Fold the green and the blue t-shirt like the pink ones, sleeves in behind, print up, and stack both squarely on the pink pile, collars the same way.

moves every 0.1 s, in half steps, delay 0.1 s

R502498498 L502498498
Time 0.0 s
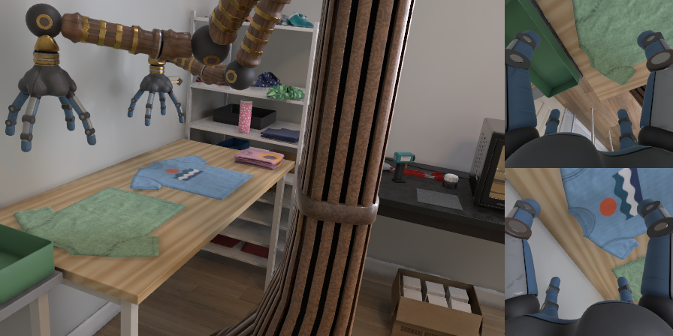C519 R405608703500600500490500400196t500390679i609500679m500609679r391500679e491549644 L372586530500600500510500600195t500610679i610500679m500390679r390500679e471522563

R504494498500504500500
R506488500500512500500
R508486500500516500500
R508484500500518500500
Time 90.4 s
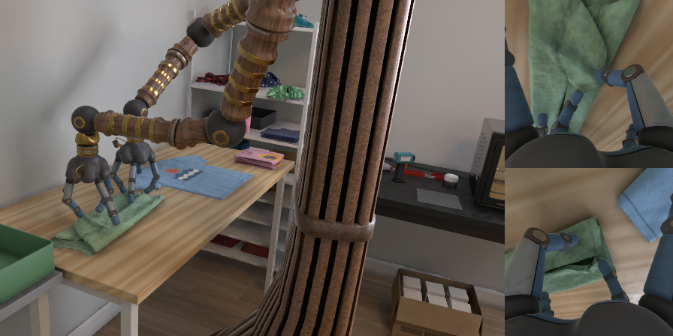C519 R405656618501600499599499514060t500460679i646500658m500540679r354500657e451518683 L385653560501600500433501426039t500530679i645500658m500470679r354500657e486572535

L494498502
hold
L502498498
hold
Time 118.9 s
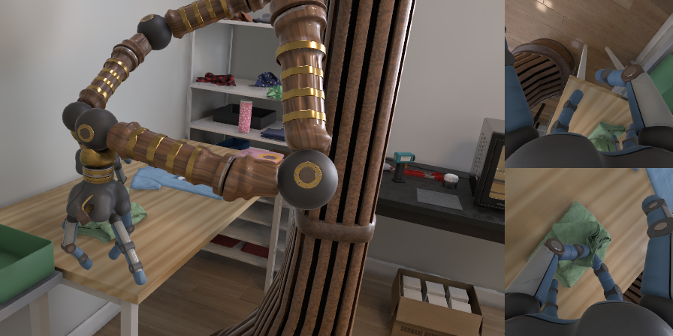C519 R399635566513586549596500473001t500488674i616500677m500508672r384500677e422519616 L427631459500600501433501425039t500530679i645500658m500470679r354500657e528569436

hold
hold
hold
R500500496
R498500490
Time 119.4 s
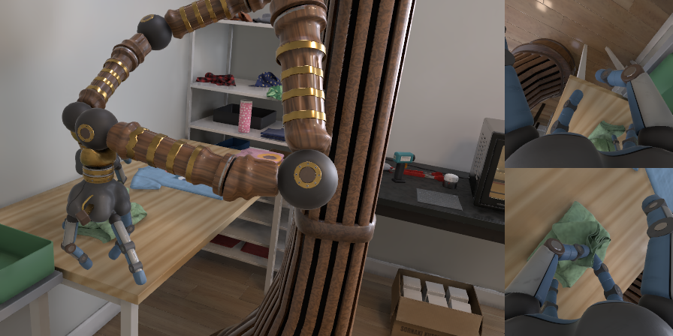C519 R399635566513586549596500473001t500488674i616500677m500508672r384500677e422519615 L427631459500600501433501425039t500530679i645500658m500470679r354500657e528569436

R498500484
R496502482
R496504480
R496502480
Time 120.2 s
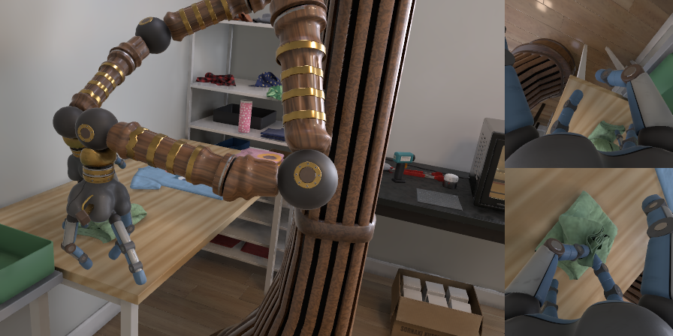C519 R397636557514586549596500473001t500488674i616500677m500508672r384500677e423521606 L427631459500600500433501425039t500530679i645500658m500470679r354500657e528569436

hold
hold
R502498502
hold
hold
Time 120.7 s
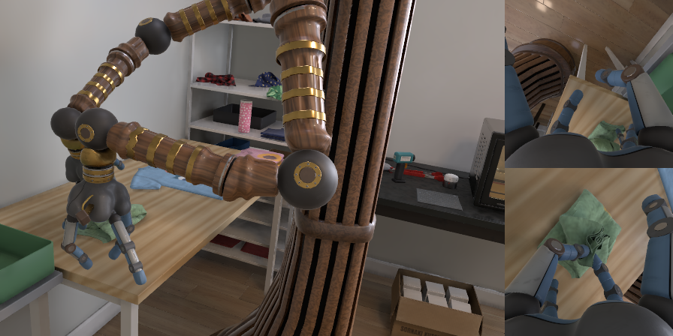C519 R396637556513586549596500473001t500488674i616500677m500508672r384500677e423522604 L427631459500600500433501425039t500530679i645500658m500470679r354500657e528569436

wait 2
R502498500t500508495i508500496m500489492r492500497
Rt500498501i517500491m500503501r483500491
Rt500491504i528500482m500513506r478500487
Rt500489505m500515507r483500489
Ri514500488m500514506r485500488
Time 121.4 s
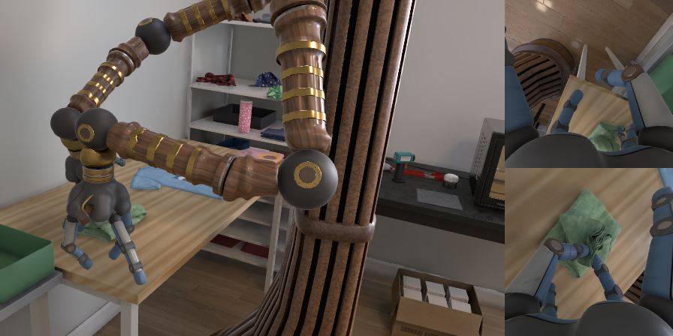C519 R396637556513586549596500473007t500485675i632500669m500511674r370500670e423522604 L427631459500600501433501425039t500530679i645500658m500470679r354500657e528569436

Rt500495501r490500492
Rt500497500m500504500
R502498500i505500496
Ri505500496
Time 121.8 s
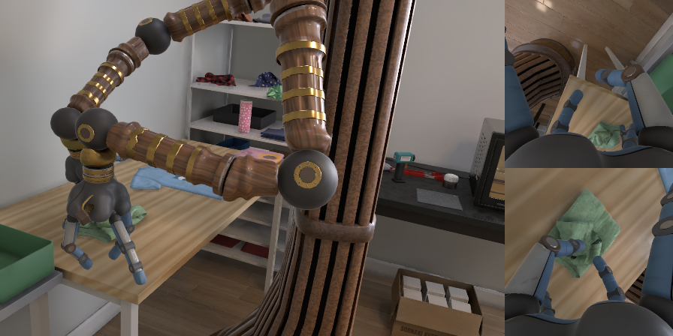C519 R396637556513586549596500473029t500476679i641500662m500525679r354500658e423522604 L427631459500600501433501425039t500530679i645500658m500470679r354500657e528569436

Rt500498500m500503500
R502500500t500497500i503500497
hold
hold
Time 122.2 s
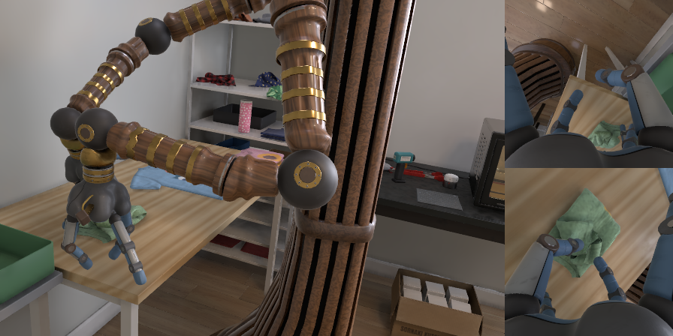C519 R396637556513586549596500473033t500474679i645500658m500526679r354500658e423522603 L427631459500600501433501425039t500530679i645500658m500470679r354500657e528569436

Rt500497500m500503500
R500498500m500503500
hold
hold
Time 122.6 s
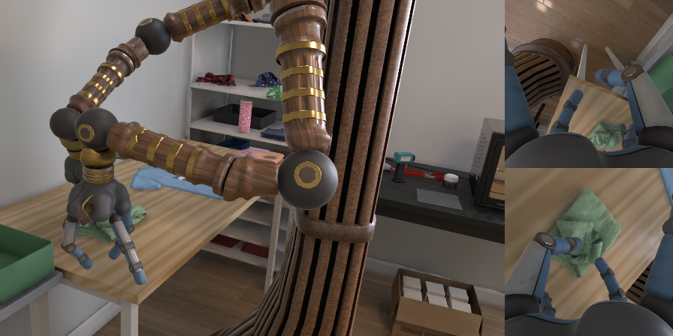C519 R396637555513586549596500473041t500470679i646500657m500530679r354500658e423522603 L427631459500600500433501425039t500530679i645500658m500470679r354500657e528569436

Rt500497500m500503500
Rm500503500
R502498500
hold
Rt500497500m500503500
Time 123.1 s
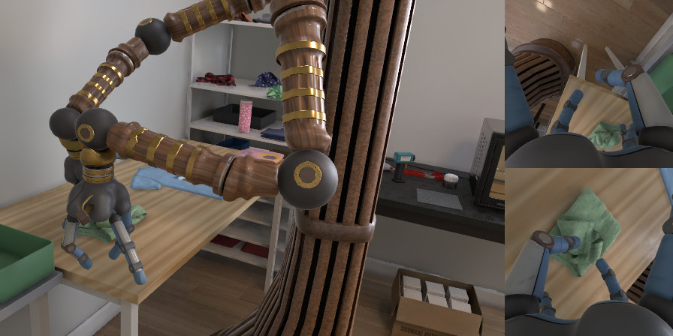C519 R396637555513586549596500473047t500467679i646500657m500533679r354500658e423522603 L427631459500600500433501425039t500530679i645500658m500470679r354500657e528569436

Rm500503500
R502498500
hold
Rt500497500m500503500
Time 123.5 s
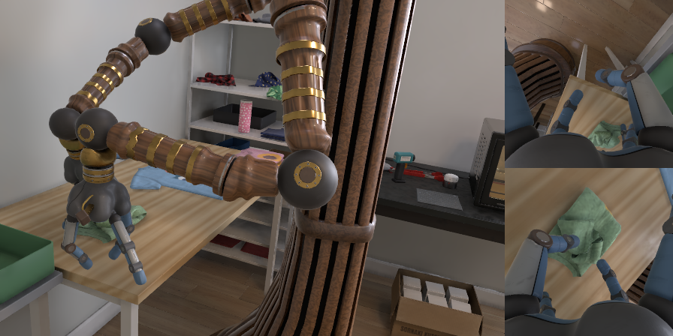C519 R396637555513586549596500473052t500464679i646500657m500536679r354500658e423522602 L427631459500600500433501425039t500530679i645500658m500470679r354500657e528569436

Rm500503500
hold
R502498500
Rt500497500m500503500
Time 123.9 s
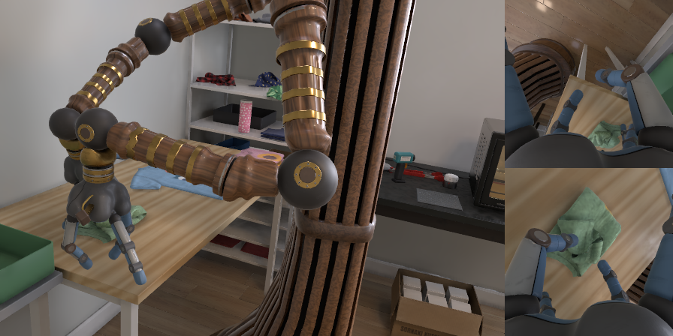C519 R396637555513586549596500473058t500461679i646500657m500538679r354500658e423522602 L427631459500600501433501425039t500530679i645500658m500470679r354500657e528569436

Rm500503500
Rt500497500m500503500
hold
R502498500t500498500m500503500
Rt500497500m500503500
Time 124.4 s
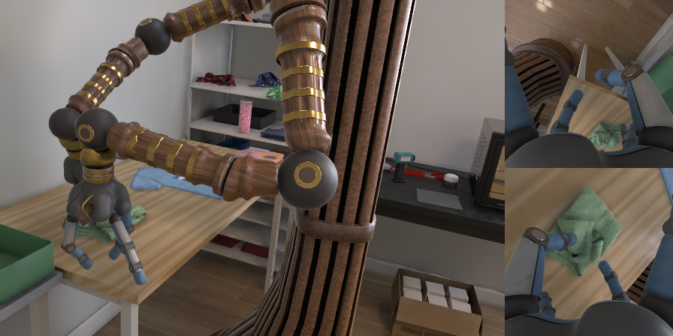C519 R396637554513586549596500473064t500458679i646500657m500541679r354500658e423522602 L427631459500600501433501425039t500530679i645500658m500470679r354500657e528569436

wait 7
R502498502
hold
hold
R504498510496500500500t500505500m500494500
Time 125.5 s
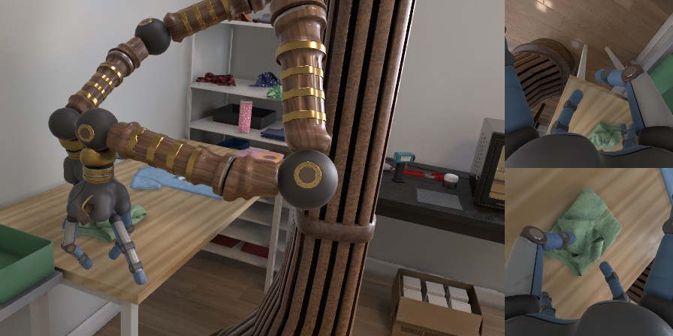C519 R396637554513586549596500473070t500455679i646500657m500544679r354500658e423522602 L427631459500600501433501425039t500530679i645500658m500470679r354500657e528569436

R508496516494500502500t500511500m500489500e494492528
R510496520492500502500t500512500m500488500e494490536
R512496522492500502500t500512500m500487500
R514498524492500502500t500512500m500487500
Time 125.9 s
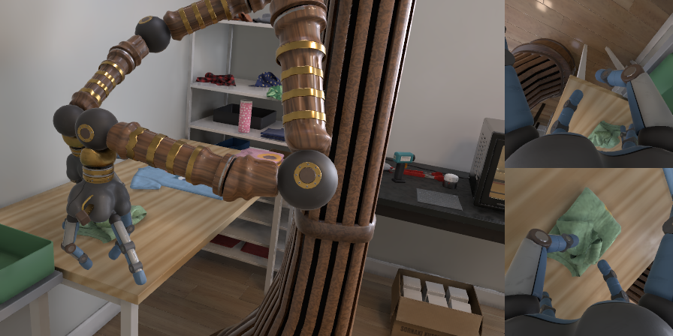C519 R397636556513588546596500474056t500462679i646500657m500538679r354500658e422521608 L427631459500600501433501425039t500530679i645500658m500470679r354500657e528569436

R514498524490500502500t500503499i499500501m500495498r501500500
R512498526490500504500t500511495i495500505m500484492r503500503
R514498528488500504500t500503500i500500501m500497500r500500499
R514498528488500502500t500507498i498500501m500491497r499500499
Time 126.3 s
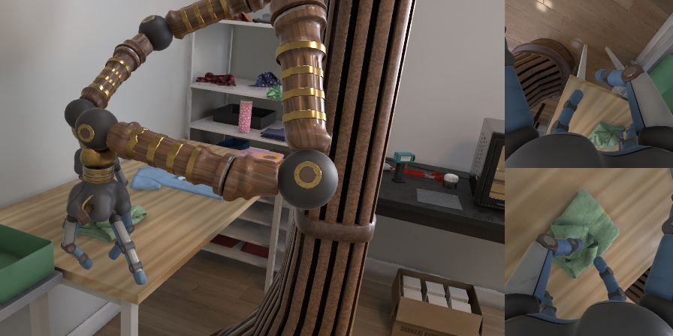C519 R399636561511591540597500474033t500473678i646500658m500526678r356500659e422520620 L427631459500600501433501425039t500530679i645500658m500470679r354500657e528569436

R514502530488502502500t500510495i497500502m500485492r502500501
R514504530490502504500t500498501i502500498m500503501r498500498
R514506530488500504500t500502500i503500497m500497499r502500501e509498550
R514508528488500502500t500493505i508500493m500511507r496500497
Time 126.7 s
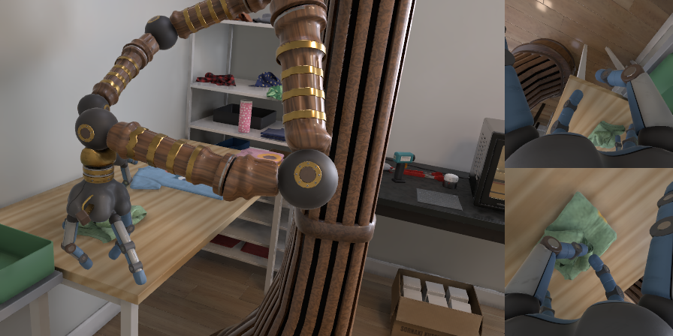C519 R402637567508595531596500473008t500484674i638500664m500511672r358500660e424520633 L427631459500600501433501425039t500530679i645500658m500470679r354500657e528569436

R512510530488500502500t500499500i505500496m500501501r499500500
R510514526488500504500t500505497i501500499m500492496r505500504
R510516524488500504500t500498501i505500496m500504502r500500499
R510518522488500502500i503500497r498500498
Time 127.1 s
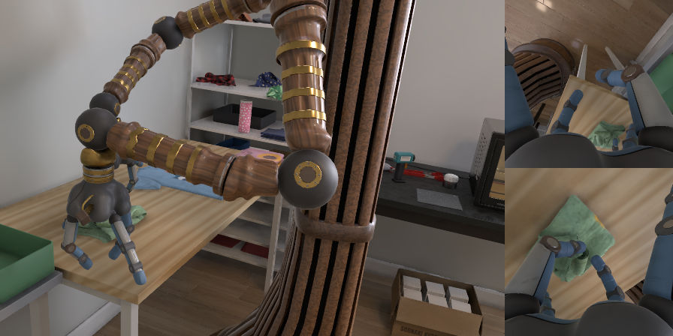C519 R403640573506597522596500473017t500480676i643500660m500517676r356500659e428520644 L427631459500600501433501425039t500530679i645500658m500470679r354500657e528569436

R508518518488500504500
R506520512488500504500
R504520508490500504500
R504520504490500504500
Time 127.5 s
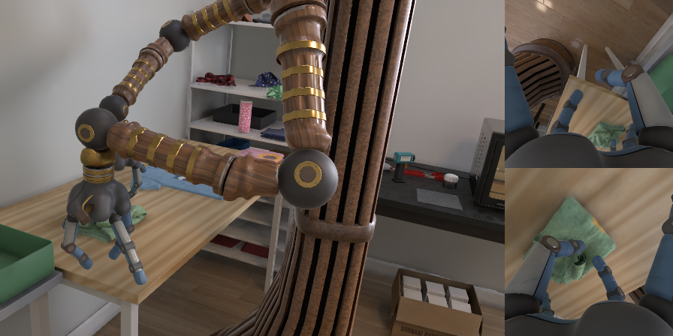C519 R405644576504599514596500474025t500477678i646500658m500522678r354500657e432523653 L427631459500600501433501425039t500530679i645500658m500470679r354500657e528569436

R502520502490500504500
R502520500490500502500
R502518500490500502500
R500516500492500504500
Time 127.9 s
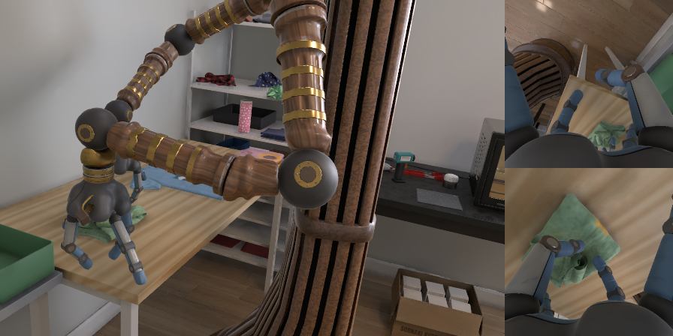C519 R405649576502600506596500474026t500477679i646500657m500522679r354500657e436526656 L427631459500600501433501425039t500530679i645500658m500470679r354500657e528569436

R500514500494500504500
R502508500
R504502500498500500500
hold
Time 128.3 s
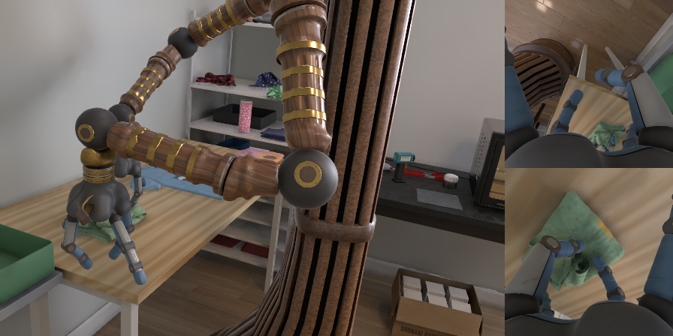C519 R404652576500600501596501474026t500477679i646500657m500522679r354500657e438528658 L427631459500600500433501425039t500530679i645500658m500470679r354500657e528569436

hold
R502502498
R500504496
R500506496
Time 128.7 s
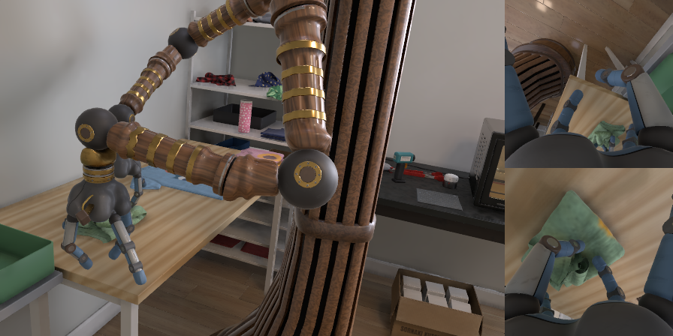C519 R405653575500600501596500474026t500477679i646500657m500522679r354500657e438528658 L427631459500600500433501425039t500530679i645500658m500470679r354500657e528569436

R498506496
R498506494
R500504492
R500504490
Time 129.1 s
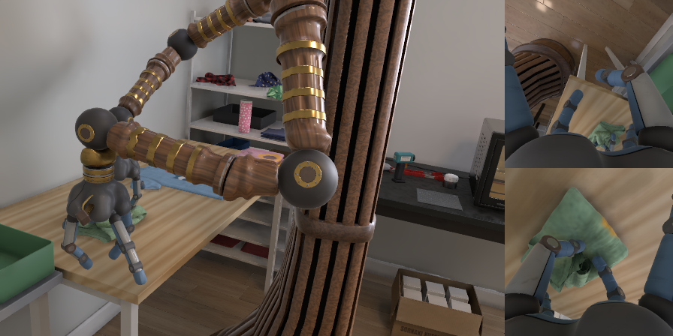C519 R404654574500600501596500474026t500477679i646500657m500522679r354500657e438530656 L427631459500600500433501425039t500530679i645500658m500470679r354500657e528569436

R498502490
R498500488
R496500488
R496498486
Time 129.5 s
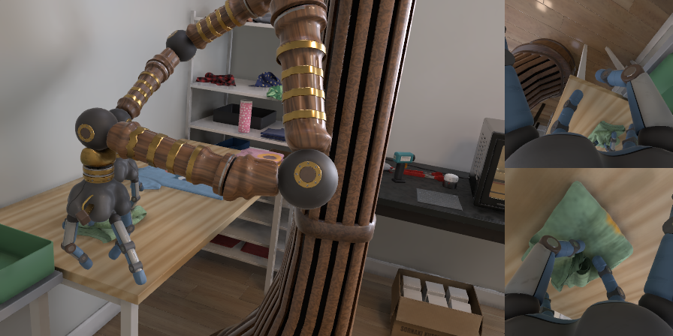C519 R403655572500600501596500474026t500477679i646500657m500522679r354500657e437530653 L427631459500600500433501425039t500530679i645500658m500470679r354500657e528569436

R498496486
R498494486e490496486
R496492488t500498500m500502500e490494486
R496490490e492496490
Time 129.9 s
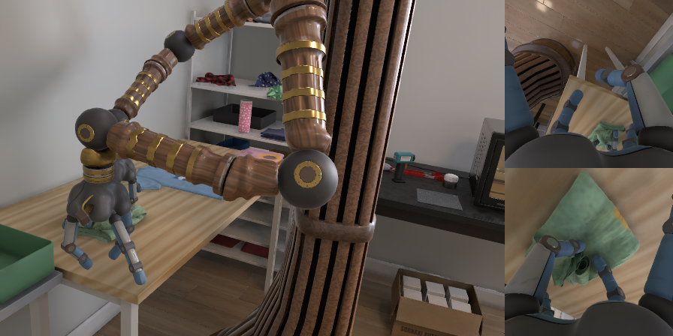C519 R402654568500600501596500474026t500477679i646500657m500522679r354500657e436530650 L427631459500600500433501425039t500530679i645500658m500470679r354500657e528569436

R496488490t500497500m500503500e494496490
R498486488t500497500m500503500
R496484490m500503500
R498486490t500497500m500504500
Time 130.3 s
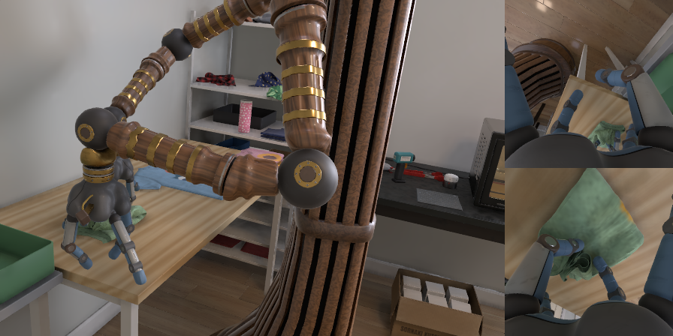C519 R401652565500600501596500474032t500474679i646500657m500525679r354500657e435529648 L427631459500600500433501425039t500530679i645500658m500470679r354500657e528569436

R498486492
R498484492t500496500m500504500
R496484490
R498486490t500496500m500504500
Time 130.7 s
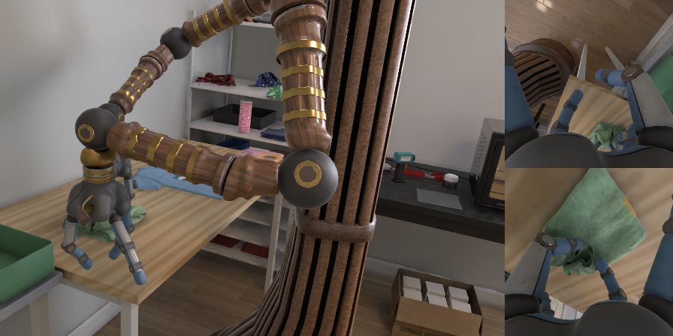C519 R400649563500600501596500474039t500471679i646500657m500529678r354500657e433528647 L427631459500600500433501425039t500530679i645500658m500470679r354500657e528569436

R498486490
R498486490t500496500m500505500
R498488490
R498488492t500496500m500505500
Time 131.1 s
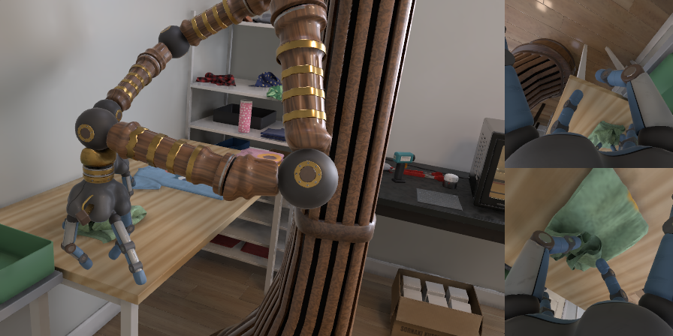C519 R399647561500600501596500474046t500467679i646500657m500532678r354500657e432527646 L427631459500600500433501425039t500530679i645500658m500470679r354500657e528569436

R498490492
R498492490t500496500m500504500
R498492490
R498492490t500496500m500504500
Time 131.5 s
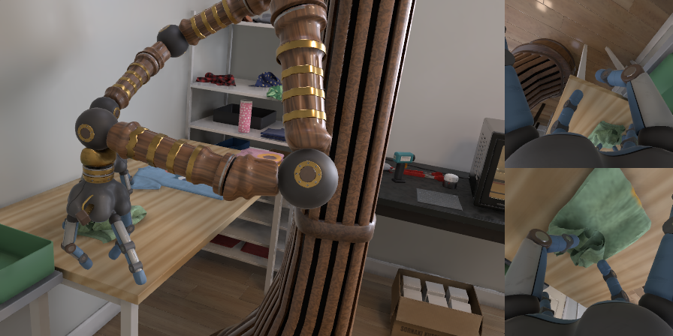C519 R398644558500600501596500474056t500463679i646500657m500538678r354500657e431526644 L427631459500600500433501425039t500530679i645500658m500470679r354500657e528569436

R496494490
R498496492t500496500m500504500
R498496494
R498496492t500496500m500504500
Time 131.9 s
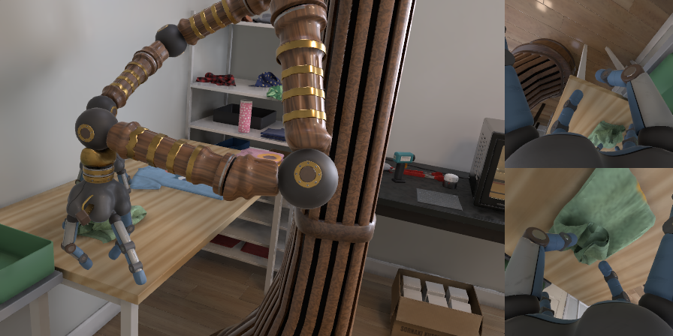C519 R397643556500600501596500474063t500459679i646500657m500541678r354500657e430526642 L427631459500600500433501425039t500530679i645500658m500470679r354500657e528569436

R498496492
hold
hold
hold
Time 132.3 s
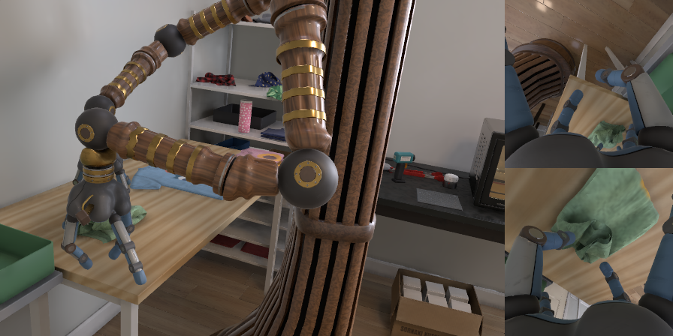C519 R396643554500600501596500474071t500455679i646500657m500545678r354500657e430526641 L427631459500600501433501425039t500530679i645500658m500470679r354500657e528569436

hold
R506498508t500505500m500495500
R508498514t500511500m500490500
R510496520t500511500m500489500
R510496522t500512500m500489500
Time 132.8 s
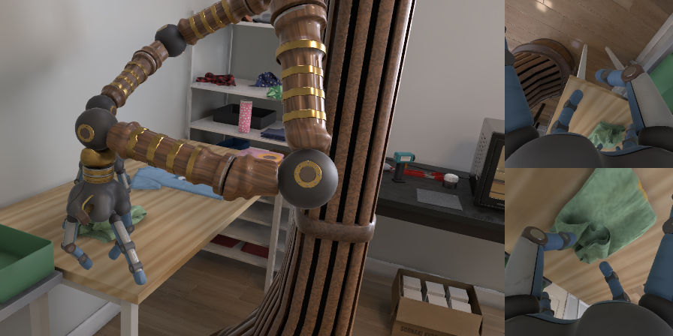C519 R397643555500600501596500474067t500457679i646500657m500543679r354500657e430526642 L427631459500600501433501425039t500530679i645500658m500470679r354500657e528569436

R510498524t500507500m500492500e502494518
R512500524t500506498i498500502m500492497r502500502e502494518
R512500526t500501500i500500501m500499500r500500501e506496520
R512502528t500501500m500499500
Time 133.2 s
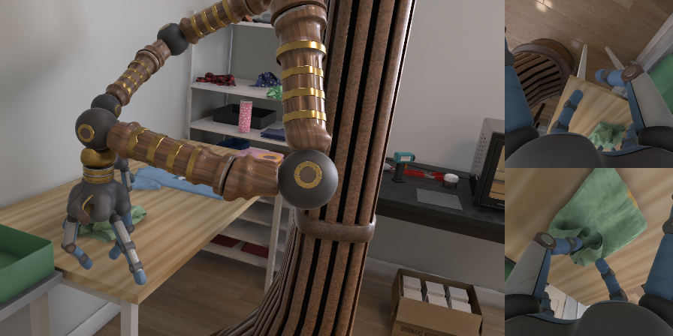C519 R399643560500600501596500474040t500471678i646500658m500530678r354500657e431525647 L427631459500600501433501425039t500530679i645500658m500470679r354500657e528569436

R514504528t500507497i497500502m500489496r503500502
R514506530t500501501i500500499m500500501r501500500
R512508528t500501499i501500499m500498499
R512512526t500507497i502500498m500490495r498500498
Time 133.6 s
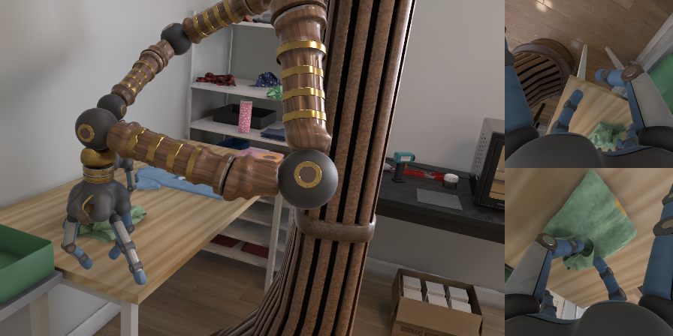C519 R401644566500600501596500474029t500475677i641500662m500524676r359500662e434525652 L427631459500600501433501425039t500530679i645500658m500470679r354500657e528569436

R510516520t500501500i505500495m499500500r494500495
R508516516t500506498i502500498m500491497r497500497
R506518512t500508496i499500501m500488494r501500500
R504520508t500497501i506500495m500504502r497500497
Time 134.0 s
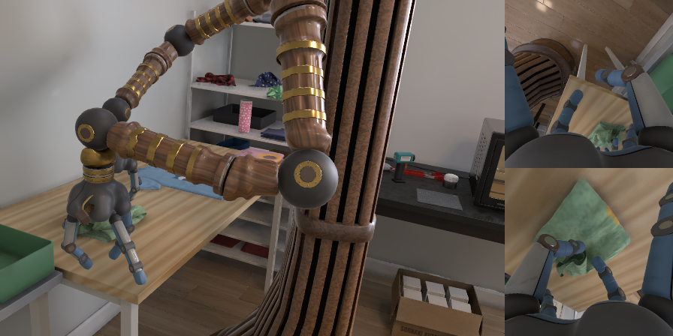C519 R403647570500600501596500474025t500477676i640500663m500522675r358500661e436526655 L427631459500600501433501425039t500530679i645500658m500470679r354500657e528569436

R502520502t500493504i508500493m500509505
R502520500i505500496m500513507r495500496
R502518498i503500498
R500514498r499500499
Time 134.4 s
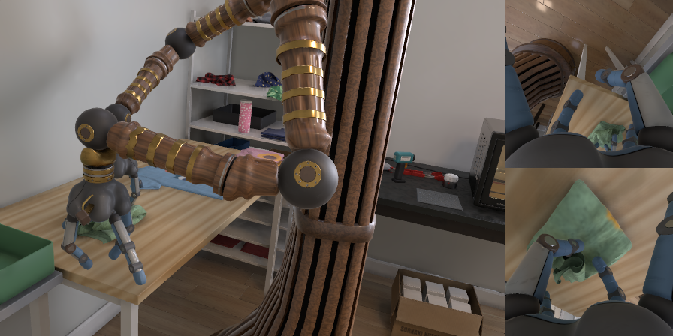C519 R403652571500600501596500474031t500474678i645500658m500525678r355500658e437529654 L427631459500600500433501425039t500530679i645500658m500470679r354500657e528569436

R498508494
R498502490
R498498488
R496498488
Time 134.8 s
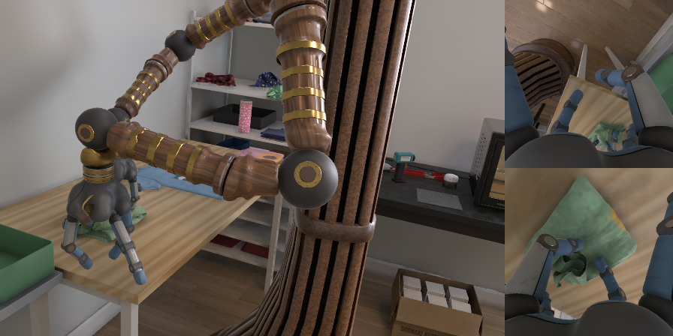C519 R403654569500600501596500474034t500473679i645500659m500527679r354500658e437530652 L427631459500600500433501425039t500530679i645500658m500470679r354500657e528569436

R496500486
R496500484
R494498482
R494498482
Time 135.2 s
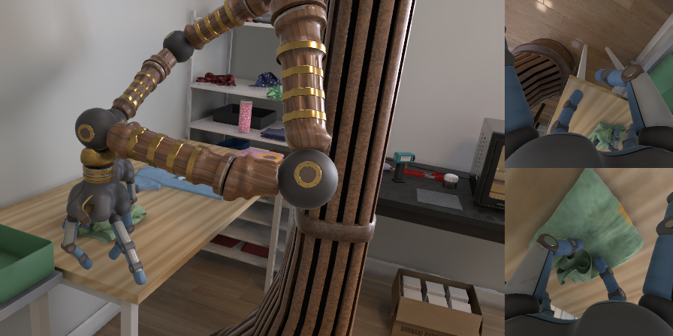C519 R401654566500600501596500474034t500473679i645500659m500527679r354500658e436531649 L427631459500600500433501425039t500530679i645500658m500470679r354500657e528569436

R494498482e490498480
R494498482e490498478
R494496482e492500478
R494498480e494502478
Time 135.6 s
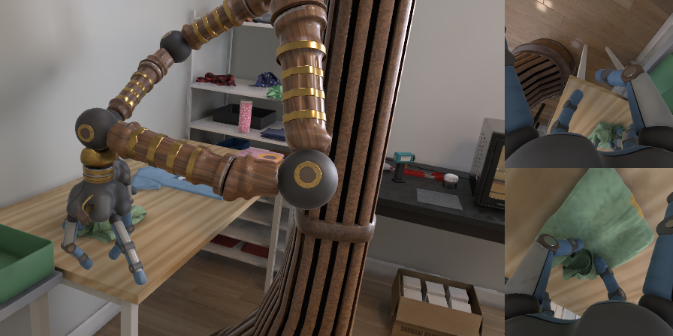C519 R400654562500600501596500474034t500473679i645500659m500527679r354500658e434531644 L427631459500600500433501425039t500530679i645500658m500470679r354500657e528569436

R494498480e494502478
R494496482
R494496482
R494496482
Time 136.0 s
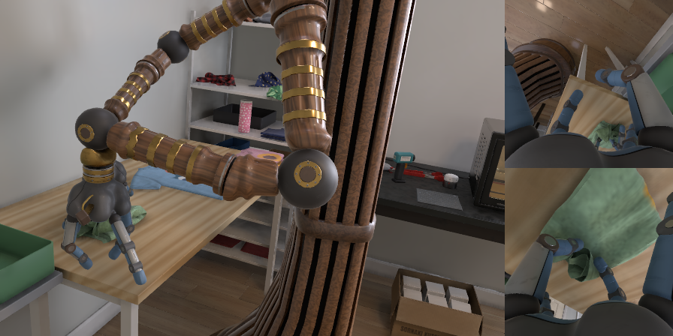C519 R398654557500600501596500474034t500473679i645500659m500527679r354500658e433531640 L427631459500600500433501425039t500530679i645500658m500470679r354500657e528569436

R494496482
R494496482
R496498484
R496498486
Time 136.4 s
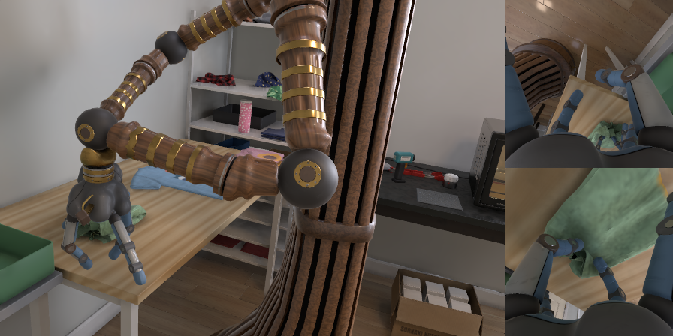C519 R396653552500600501596500474034t500473679i645500659m500527679r354500658e431531636 L427631459500600500433501425039t500530679i645500658m500470679r354500657e528569436

R498496488
R498496490
R498498494
hold
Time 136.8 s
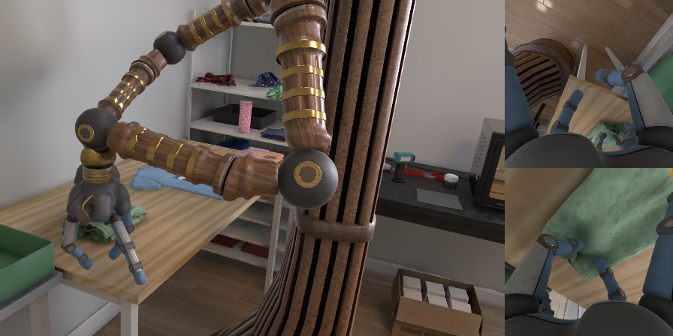C519 R395653549500600501596500474034t500473679i645500659m500527679r354500658e431532633 L427631459500600500433501425039t500530679i645500658m500470679r354500657e528569436

R502498502
hold
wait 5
R502492502t500498500m500502500
R502486502t500493500m500507500
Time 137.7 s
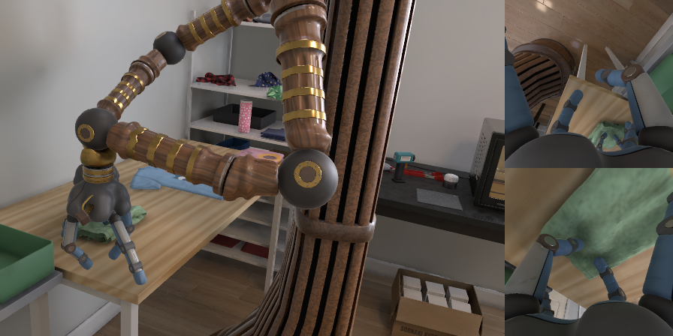C519 R395653549500600501596500474034t500473679i645500659m500527679r354500658e431532632 L427631459500600501433501425039t500530679i645500658m500470679r354500657e528569436

R502484502t500492500m500508500
R504482504500504500500
R504482504500524500500
R502482504500546500500e506506510
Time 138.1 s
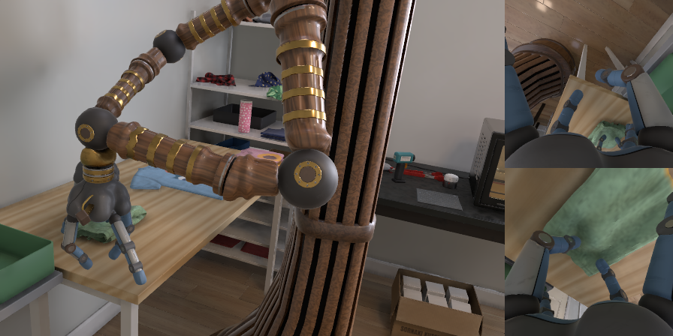C519 R395650549500600501596500473048t500466679i645500659m500534679r354500658e430530634 L427631459500600501433501425039t500530679i645500658m500470679r354500657e528569436

R504480506500558500500e508510512
R504478508500564500500e512514514
R506480512500570500500e518518516
R508480512500574500500e522522518
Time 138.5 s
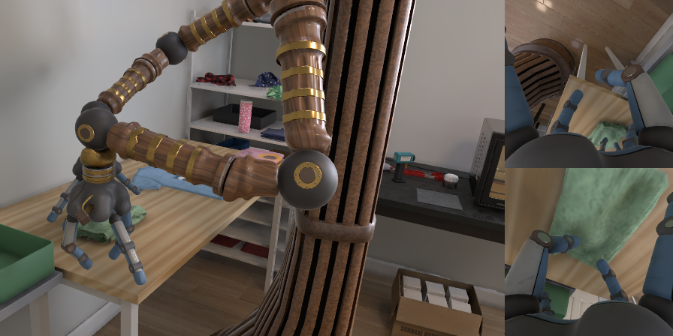C519 R395646550500600501577501436050t500465679i645500659m500535679r354500658e433533638 L427631459500600501433501425039t500530679i645500658m500470679r354500657e528569436

R506480516500578500500e524524520
R508480518500582500500e528528520
R508482524500586500500e532530522
R510482524500588500500
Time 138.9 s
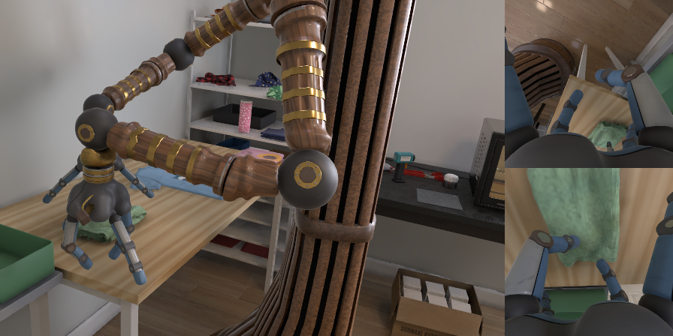C519 R396641553500600500526500403050t500465679i645500659m500535679r354500658e438538643 L427631459500600501433501425039t500530679i645500658m500470679r354500657e528569436

R508482526500590500500
R510486528500592500500
R510488530500594500500e546540513
R510488530502594500500e546538509
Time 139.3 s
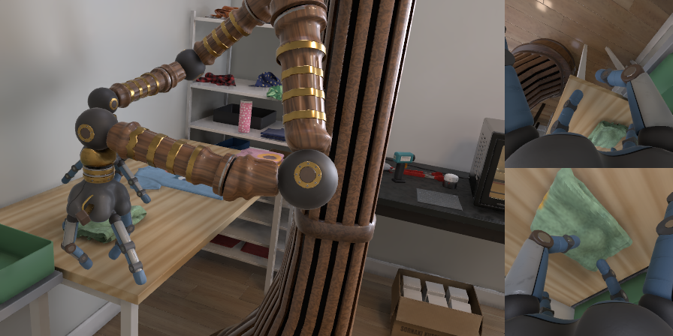C519 R398638559501600500457500409050t500465679i645500659m500535679r354500658e448547648 L427631459500600501433501425039t500530679i645500658m500470679r354500657e528569436

R510490530502596500500e552542505
R510494532500596500500e556546499
R508496532500596500500e558546493
R508498530502596500500e558546485
